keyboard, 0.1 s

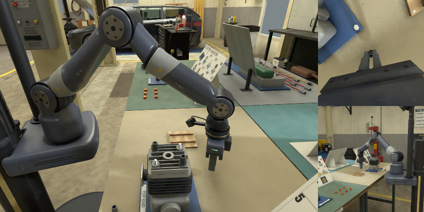R 162 463 471, -1 100 0, 29 1 96, 12. Base. Camera 505, -1 46 89, 100 3 0

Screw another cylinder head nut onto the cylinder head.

> a4 r22 s3 q4 x5
